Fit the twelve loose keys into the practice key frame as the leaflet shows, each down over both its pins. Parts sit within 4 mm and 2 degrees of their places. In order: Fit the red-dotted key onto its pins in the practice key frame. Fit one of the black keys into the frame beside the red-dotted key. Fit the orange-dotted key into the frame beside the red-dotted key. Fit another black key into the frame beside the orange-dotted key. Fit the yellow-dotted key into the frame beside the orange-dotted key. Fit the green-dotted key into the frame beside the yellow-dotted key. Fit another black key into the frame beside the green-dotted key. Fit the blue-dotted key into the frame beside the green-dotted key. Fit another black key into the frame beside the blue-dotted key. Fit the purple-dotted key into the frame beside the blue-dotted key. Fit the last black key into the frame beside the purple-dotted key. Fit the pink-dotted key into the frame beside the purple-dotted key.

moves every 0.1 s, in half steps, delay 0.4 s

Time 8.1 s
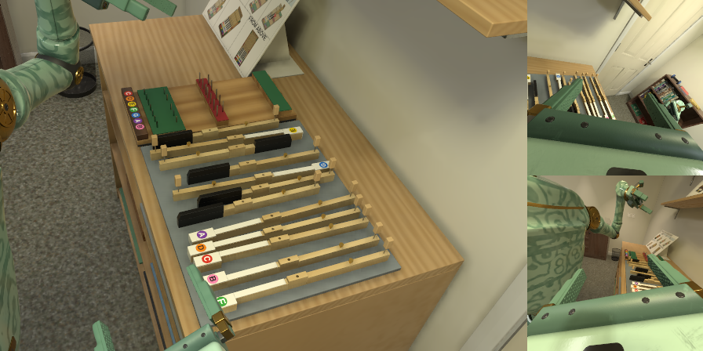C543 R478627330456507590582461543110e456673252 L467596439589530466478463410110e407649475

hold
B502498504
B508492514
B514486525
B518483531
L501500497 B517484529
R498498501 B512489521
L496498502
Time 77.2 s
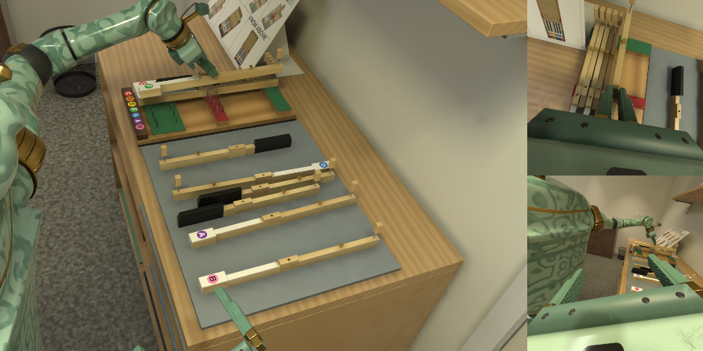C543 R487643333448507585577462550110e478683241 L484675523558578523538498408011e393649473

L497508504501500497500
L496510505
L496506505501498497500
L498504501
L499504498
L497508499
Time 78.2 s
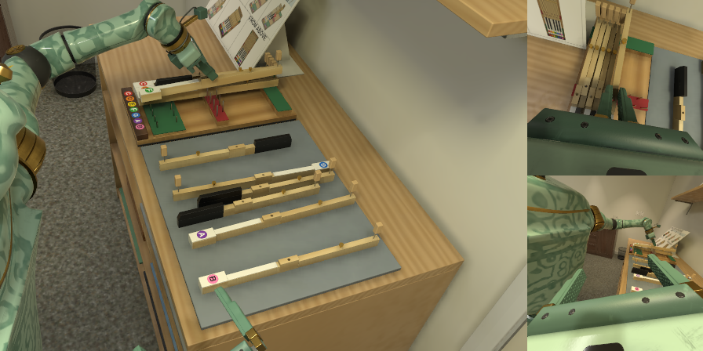C543 R487643333448507585577462550110e478683241 L484678524559577524539498408011e392650472

L499510498
L500510500498500501500
L500510500
L500510500
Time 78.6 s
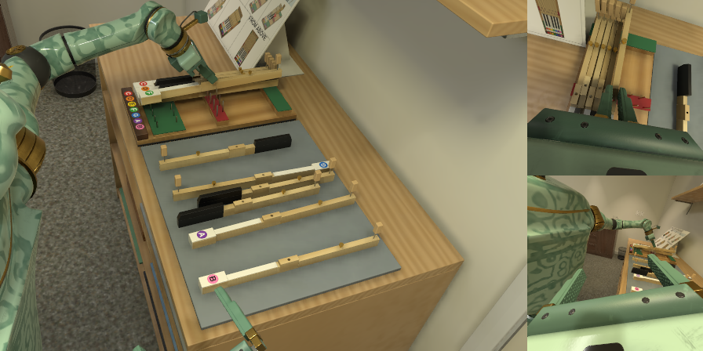C543 R487643333448507585577462550110e478683241 L484681524559578523538499408011e392650473

L499510498e503508501
L499510498499500503500e502506499
L500506500
L500502500
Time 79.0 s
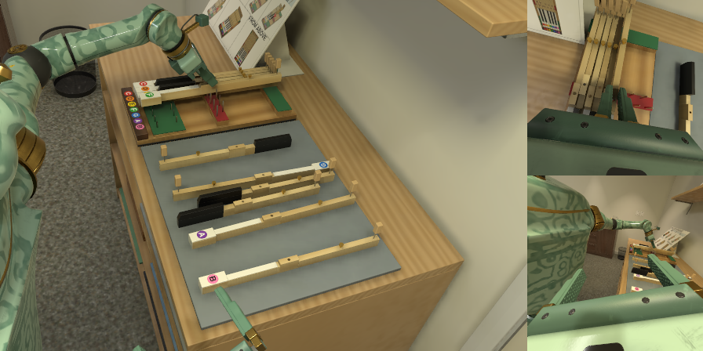C543 R487643333448507585577462550110e478683241 L484683524558578523538498408011e392650473

hold
hold
hold
hold
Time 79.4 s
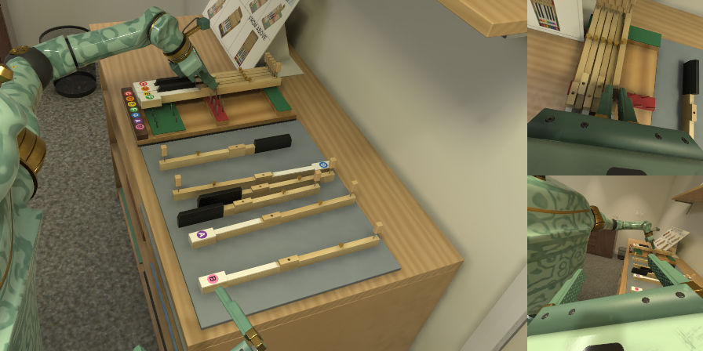C543 R487643333448507585577461550110e478683241 L484685524557579522538498408011e393650473

hold
L497498499
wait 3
L500498500500500500510
L500498500500500500507
hold
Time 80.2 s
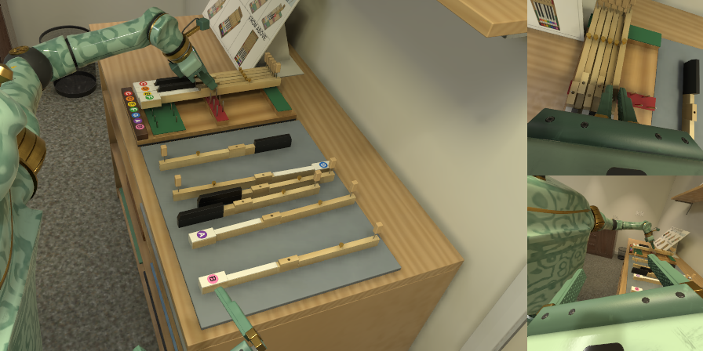C543 R487643333448507585577462550110e478683241 L484685524557579522538498408011e393650473

hold
hold
hold
hold
hold
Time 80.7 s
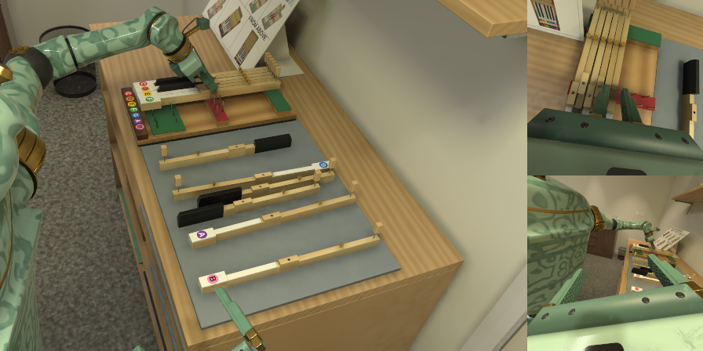C543 R487643333448507585577462550110e478683241 L484685524557579522538498408021e393650473

hold
L503476492
L508458480
L523460448
L536478421
L544494403e505498502
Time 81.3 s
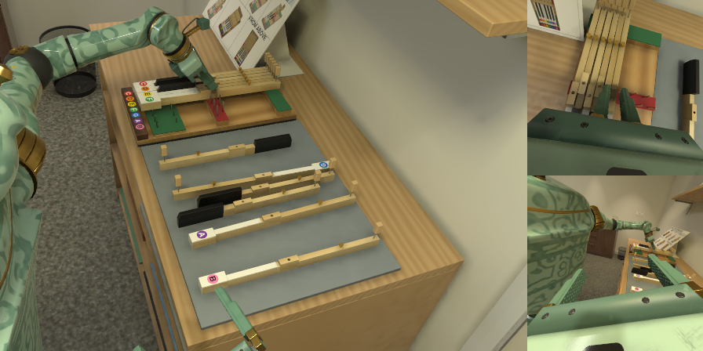C543 R487643333448507585577462550110e478683241 L484685524557579522538498408018e393650473

L545500400e513500503
L547504399e521494505
L545504400
L544506398498502501500
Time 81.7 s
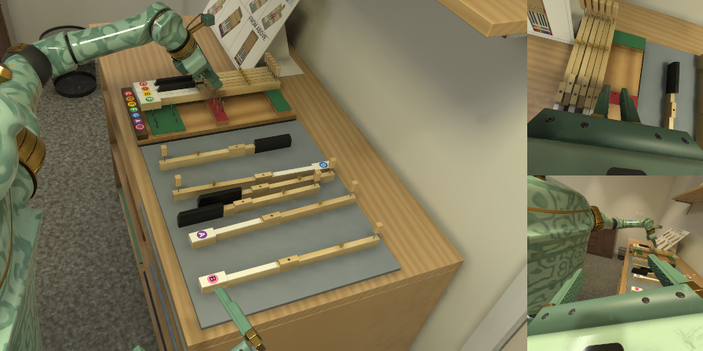C543 R487643333448507585577462550110e478683241 L489678512557579523539499408018e393649473

L544504398
L544506398
L544506398
L545504400
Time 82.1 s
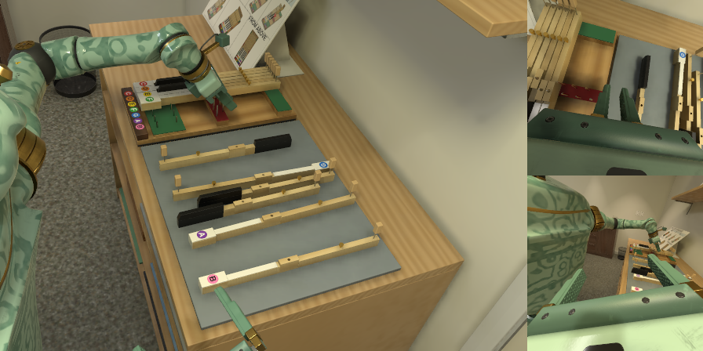C543 R487643333448507585577462550110e478683241 L499679491556579523539499408018e398645474

L545504400498502501500
L544510401
L540516407
L531526433
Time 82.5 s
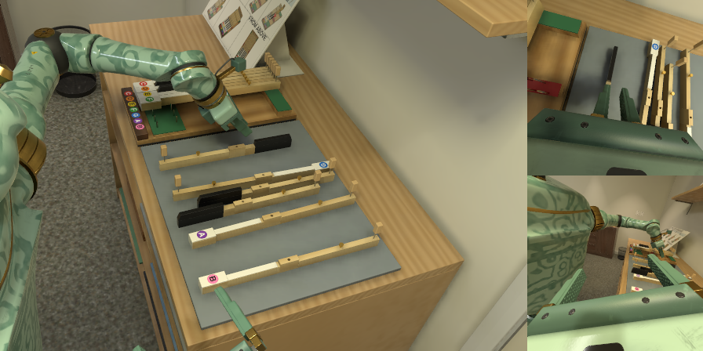C543 R487643333448507585577462550110e478683241 L508680470556580523539499408018e410637476

L518532457
L506522481
hold
hold
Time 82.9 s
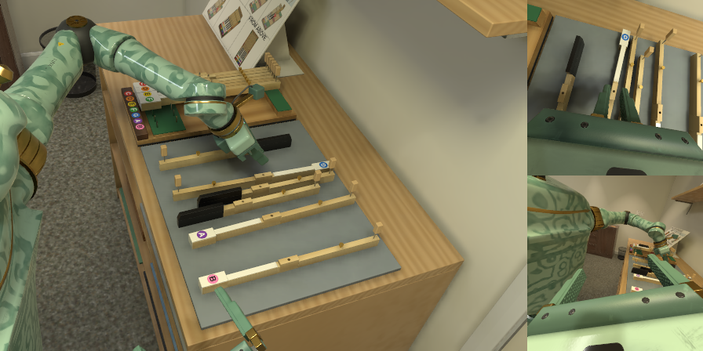C543 R487643333448507585577462550110e478683241 L517682452555580522538499408018e423631474

hold
L500512500
L500524500e508498498
L500530500
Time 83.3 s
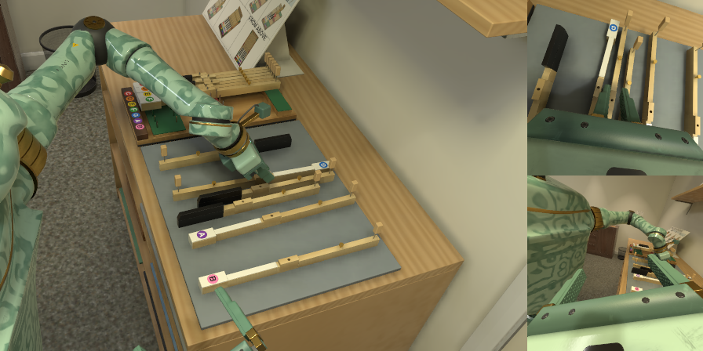C543 R487643333448507585577461550110e478683241 L519687447556580522538499408018e429630473

L500526500500498500500
L499522498
L499516498500500500500
hold
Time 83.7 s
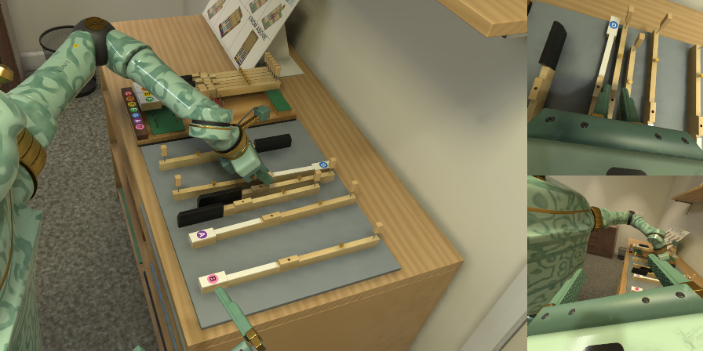C543 R487643333448507585577462550110e478683241 L519690447556580522538499408018e430630473

L498502501
hold
L498500501500500500482
L500498500
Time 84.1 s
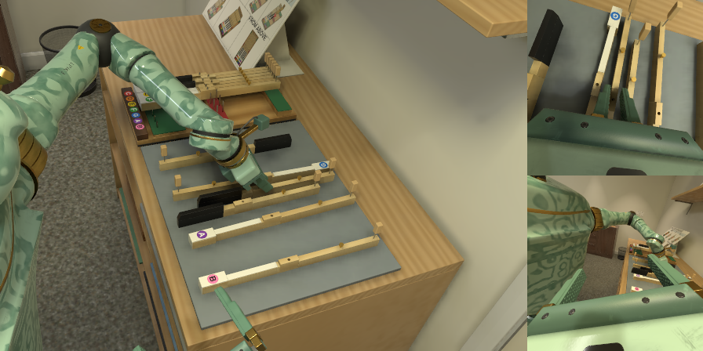C543 R487643333448507585577461550110e478683241 L519695447555580522539499408018e431631473

hold
hold
hold
hold
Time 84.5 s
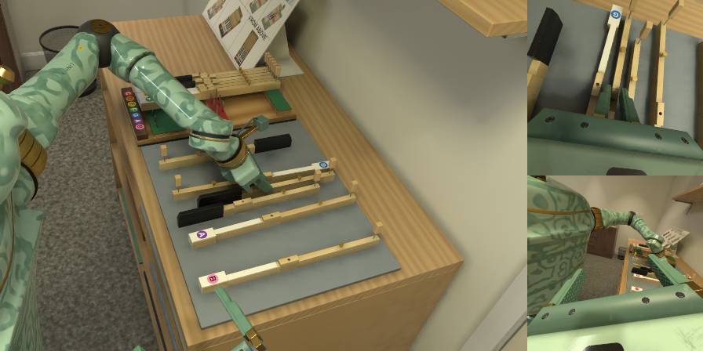C543 R487643333448507585577462550110e478683241 L519695447555580522539499408011e431631473

L499472498
L498444501
L498416501
L495404507
L487410531
L476426562
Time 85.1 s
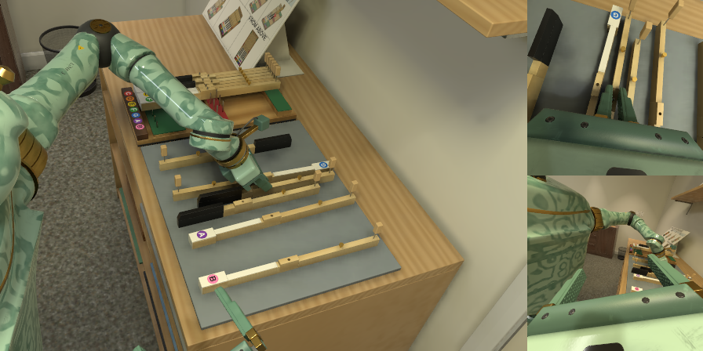C543 R487643333448507585577462550110e478683241 L519691447555580522539499408011e429630473

L465456585501498497500
L460480597
L460496602
L461500603502500499500
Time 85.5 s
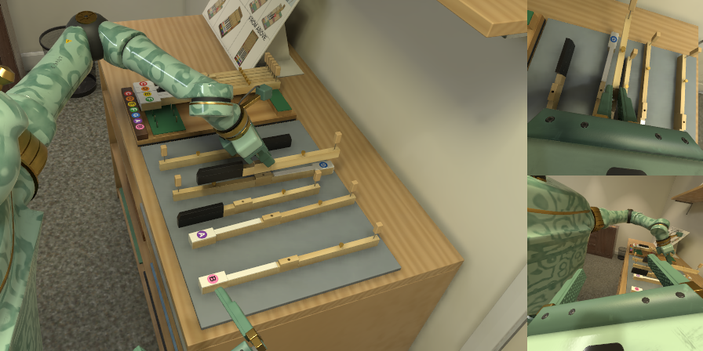C543 R487643333448507585577462550110e478683241 L517674451555581522538499408011e422629474

L458502602
L458500602
L460500602502498499500
L460500602
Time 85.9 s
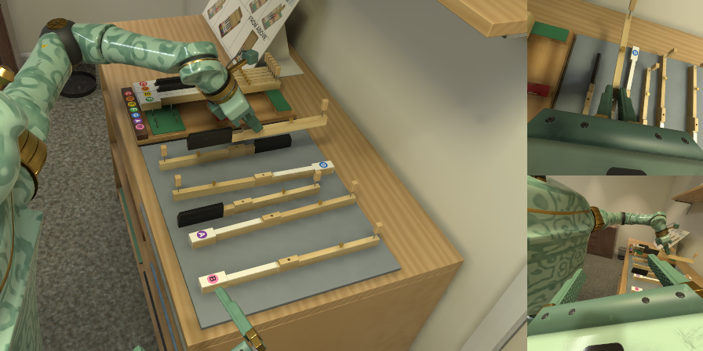C543 R487643333448507585577462550110e478683241 L510670471556580522538498408011e408638476

L458500602501500497500e474524493
L457500601503500496500e482520496
L459504600e489514497
L462510592e497506499
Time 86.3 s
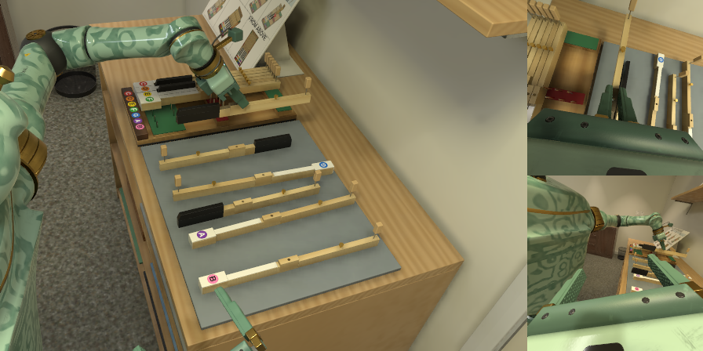C543 R487643333448507585577461550110e478683241 L503670490557579522538498408011e401642475

L472520568
L482528543
L490520521
hold
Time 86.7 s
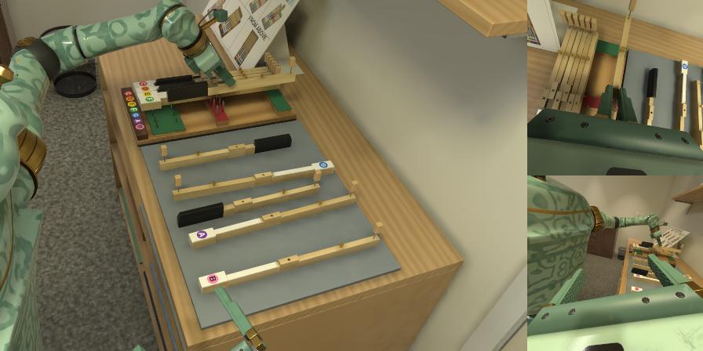C543 R487643333448507585577461550110e478683241 L493671513558578522538498407011e397646474

hold
hold
hold
hold
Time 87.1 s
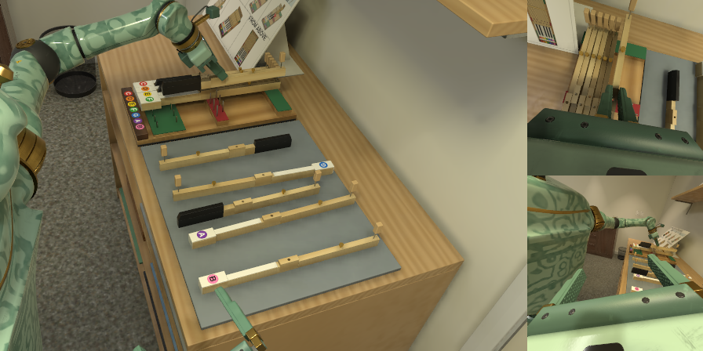C543 R487643333448507585577462550110e478683241 L490676522558578523538498408011e397647474

L498502501
L497506504501500497500
L496508505501498497500
L497508504501498497500
hold
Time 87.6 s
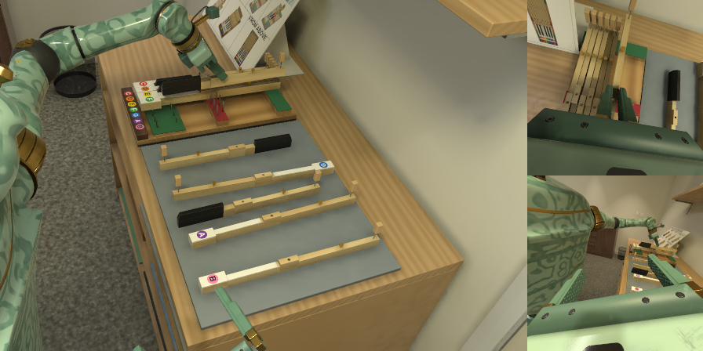C543 R487643333448507585577462550110e478683241 L490676522558578523538499408011e397647474

L498504501
L497506499
L497510499
L500510500
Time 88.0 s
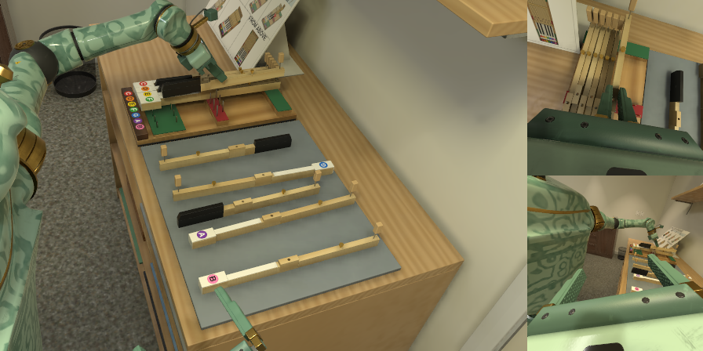C543 R487643333448507585577462550110e478683241 L490678522559577524539498408011e396647474

L500510500498500501500
L499510498499502503500
L499510498499502503500
L500508500
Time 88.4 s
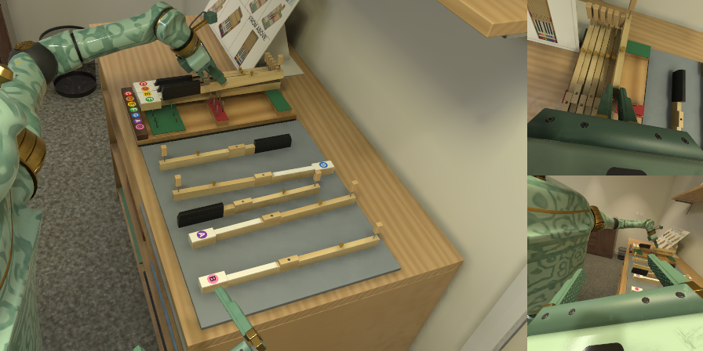C543 R487643333448507585577462550110e478683241 L490679522559577524539498408011e395648474

L500508500498500501500
L500510500
L500510500
L499510498
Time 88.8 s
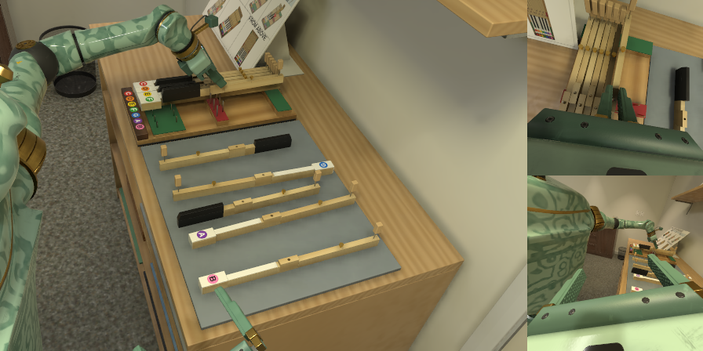C543 R487643333448507585577462550110e478683241 L490682522558578523538498408011e396647474

L499510498501500502500
L500510500499500503500
L500508500499500503500
hold
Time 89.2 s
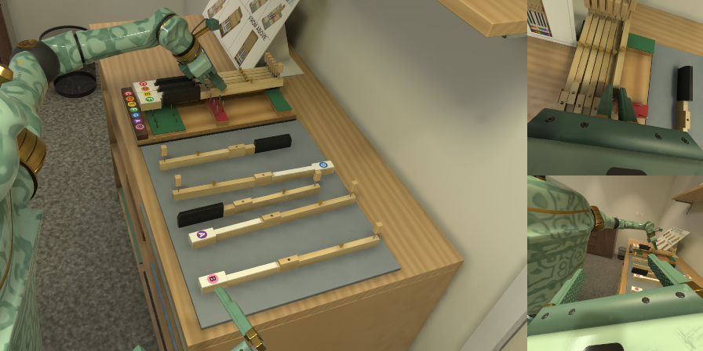C543 R487643333448507585577462550110e478683241 L490685523558579522538498408011e396647474

hold
hold
L499498498500500500510
L500498500500500500507
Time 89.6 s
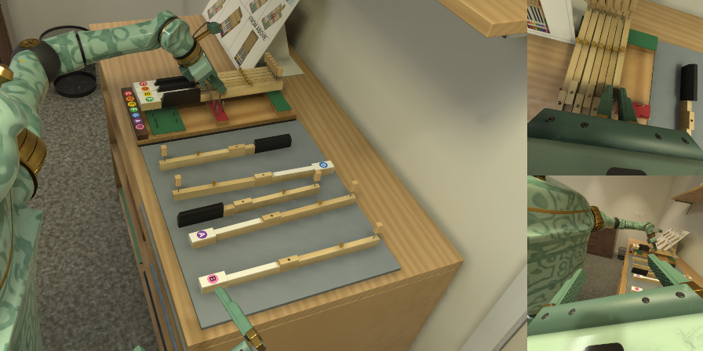C543 R487643333448507585577462550110e478683241 L490687523556580522538498408011e397647474

hold
hold
hold
hold
L500474496498500501500
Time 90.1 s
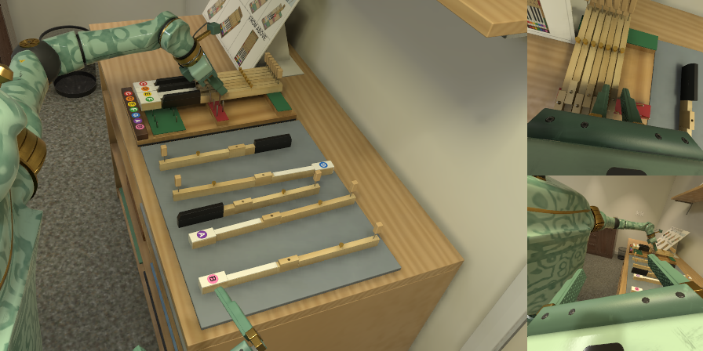C543 R487643333448507585577462550110e478683241 L490686523556580522538499408018e397646474

L505452484498500505506
L521452453496502513500
L536472421491502522500
L545490400489502526500
L547500395490502528500
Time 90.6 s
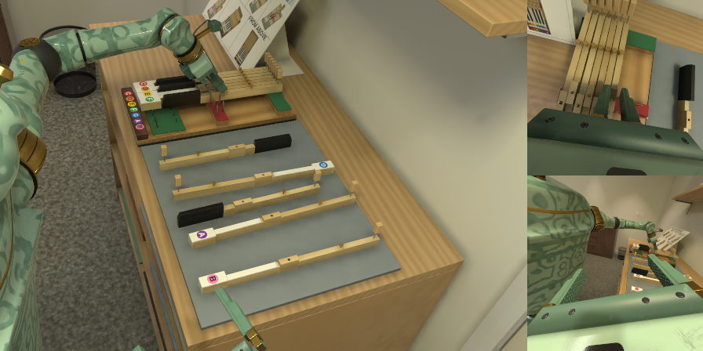C543 R487643333448507585577462550110e478683241 L490683522556580521538498408018e397646474

L545506396490502528500
L545506396490502528500
L545506396487502527500e584456493
L547504395487502527500e589454486
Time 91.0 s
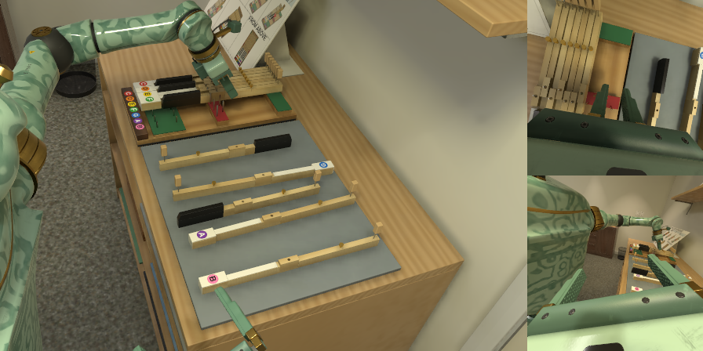C543 R487643333448507585577462550110e478683241 L498678505543589516537499407024e404640475

L545504396489502526500e595456478
L543506397490502528500e596462468
L544510398489502526500
L541518405490502523500
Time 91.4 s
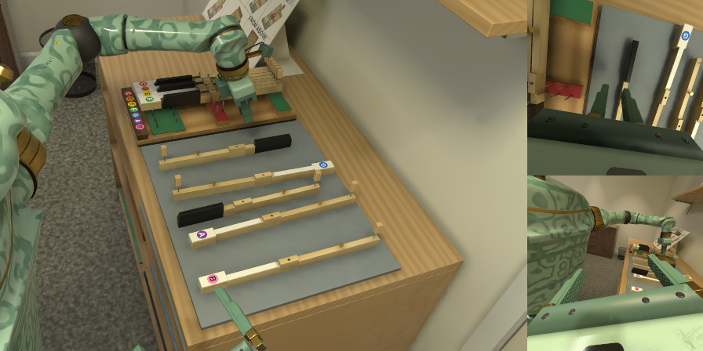C543 R487643333448507585577461550110e478682241 L509680481522597507536499407024e425629474

L529532433494502514500
L515538463496502506500
L504526487498500501500
hold
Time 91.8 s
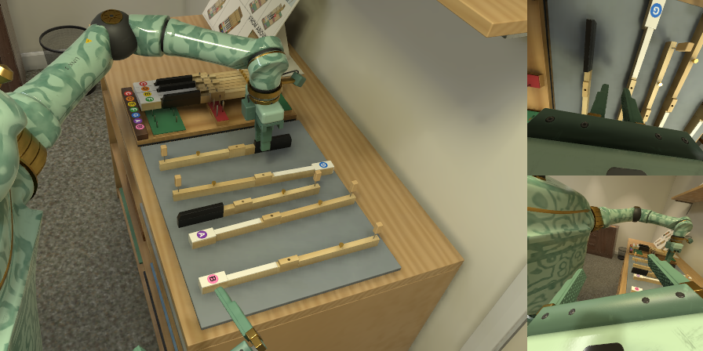C543 R487643333448507585577462550110e478683241 L518682460503600500535499406024e444623466

L499500498
hold
L498502501
L501510502
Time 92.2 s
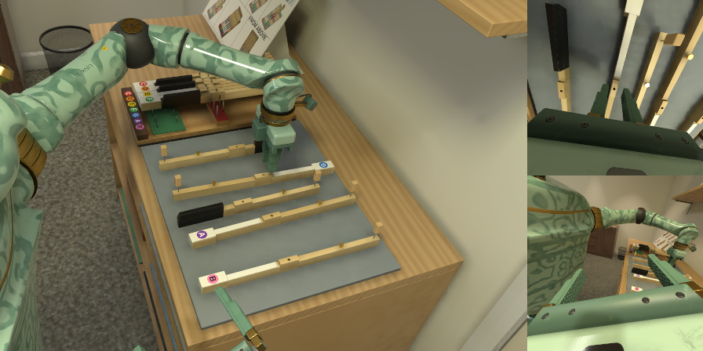C543 R487643333448507585577462550110e478683241 L520688455499600498535499406024e449625464

L501522502
L502528499
L500528500
L500522500
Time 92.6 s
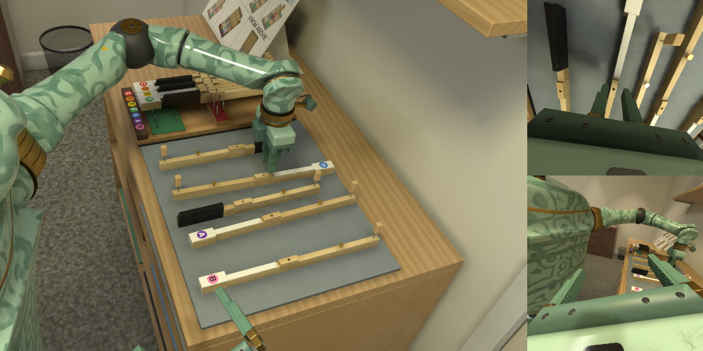C543 R487643333448507585577461550110e478683241 L520689455499600498535499406024e449625464

L498516501
L497508499
hold
L500498500
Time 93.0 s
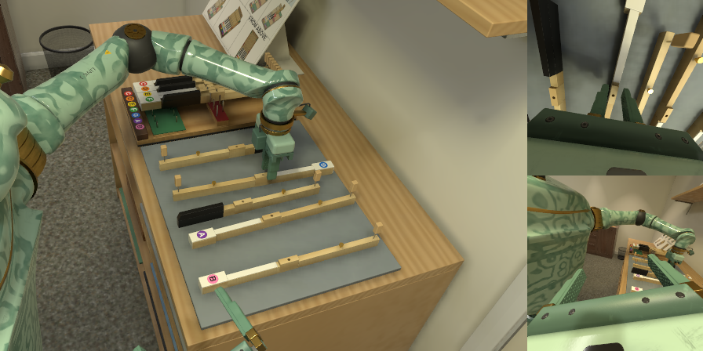C543 R487643333448507585577462550110e478683241 L520695455499600498535499406024e450628464

L500498500500500500476
hold
hold
hold
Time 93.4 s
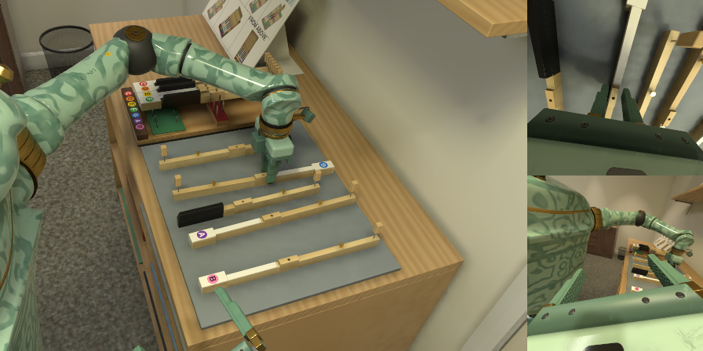C543 R487643333448507585577462550110e478683241 L520696455499600498535499406024e450628464

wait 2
L500474500
L500444500
L497414499
L496398502
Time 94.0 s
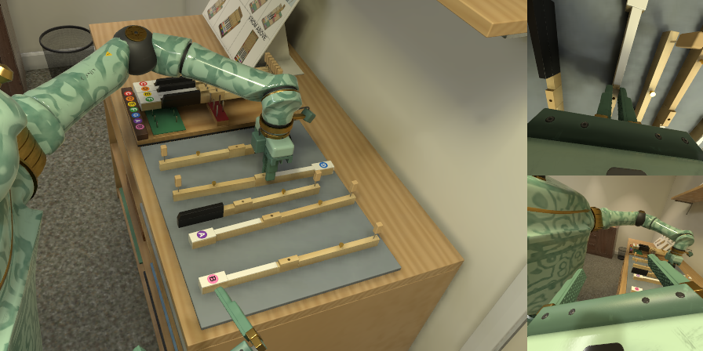C543 R487643333448507585577462550110e478683241 L520696455499600498535499406011e450628464

L489396514500494500500
L480404526500484500500
L472434537501460502500
L468462543501436502500
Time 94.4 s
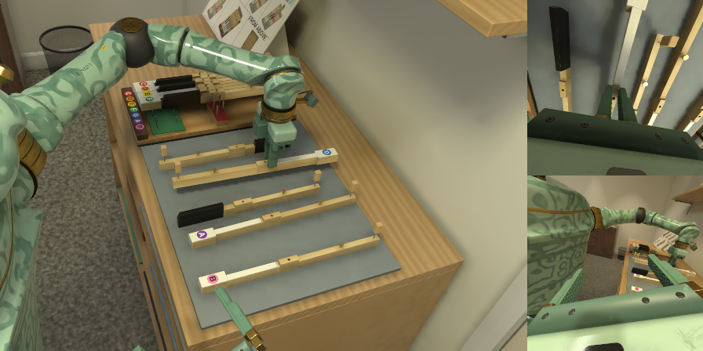C543 R487643333448507585577462550110e478683241 L520683455500600498535498406011e449624464

L467484546501422502500e472496512
L467492546500420500500
L467496546500420500500
L466498547500422500500
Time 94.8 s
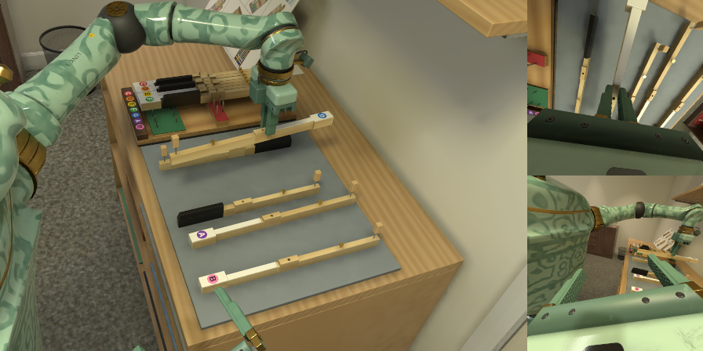C543 R487643333448507585577461550110e478683241 L516667461500600498553499415011e445617464

L466500547500422500500
L467500546498422501500
L467498544498422501500
L467498544500422500500
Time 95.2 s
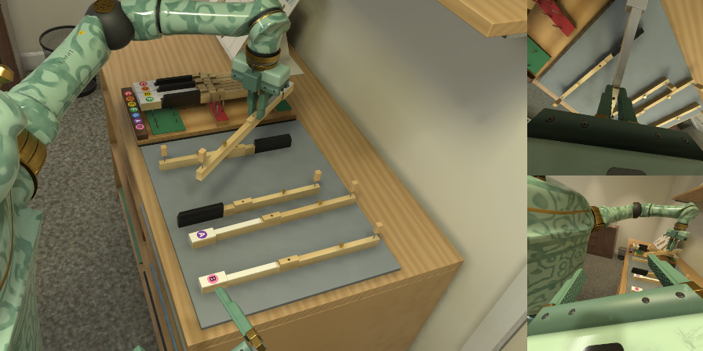C543 R487643333448507585577461550110e478683241 L510665471500600498591499458011e439618467

L467498546500422500500
L467498546498422501500
L466498547498420501500
L467498546499422498500
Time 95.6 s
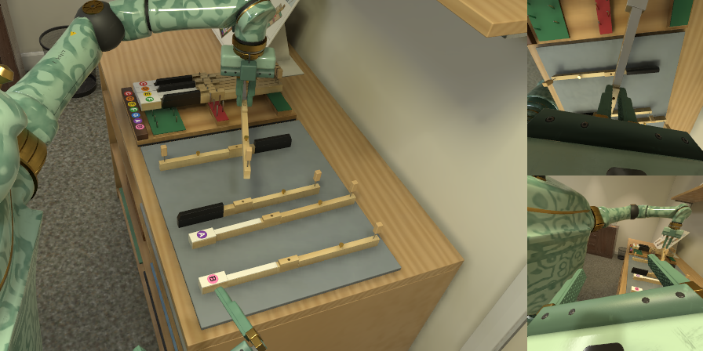C543 R487643333448507585577462550110e478683241 L503665480501600498599500514011e433621470

L467498546499422498500
L467500546500422500500e481504503
L467500546500422500500
L467498546499422498500
